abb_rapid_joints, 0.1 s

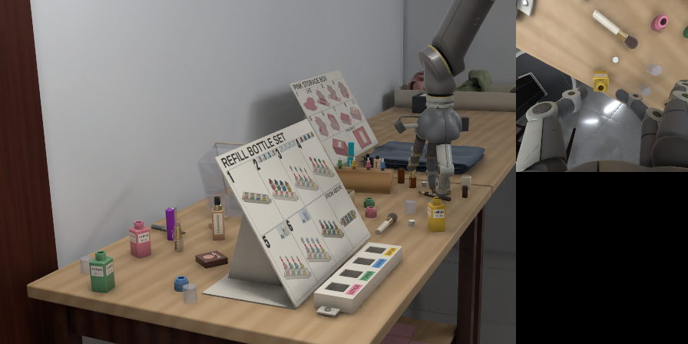R joints -19 32 -16 109 0 45 7, 579 50 110, 3 -1 -100, 92 -38 3, 49, tips 0 -38 176, 30 122 159, 0 35 178, -30 122 159. Torso joints 746. Base. Camera -742 1060 543, 89 -38 -24, -40 -91 -3
MoveAbsJ [-18.6,31.8,-15.5,109.5,0.2,45.0,6.8], vmax, fine, tool0;
g_MoveTo 49.4;
Set_thumb [0.0,-37.6,175.9];
Set_index [30.3,122.1,159.4];
Set_middle [0.0,35.1,178.0];
Set_ring [-30.3,122.0,159.4];
Set_torso [746.5];
Set_base [0.0,0.0,0.0];

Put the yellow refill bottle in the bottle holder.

MoveAbsJ [-17.6,34.0,-14.3,109.7,1.5,42.1,6.0], vmax, fine, tool0;
g_MoveTo 44.8;
Set_thumb [0.0,-34.6,175.4];
Set_index [30.3,124.1,157.4];
Set_middle [0.0,30.6,177.0];
Set_ring [-30.3,124.0,157.4];
